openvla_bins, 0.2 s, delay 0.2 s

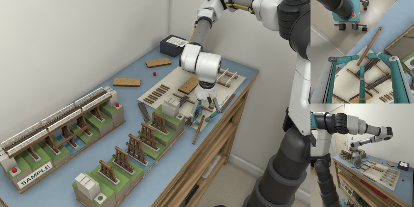R 199 64 1108, 5 67 74, -92 -25 29, 38, tips 0 -18 200, 25 14 199, -25 15 200. Base. Camera 817, 0 -75 -66

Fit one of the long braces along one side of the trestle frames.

127 129 126 128 128 128 54 128 128 128 128 128 128 128 128 128 128 128 128
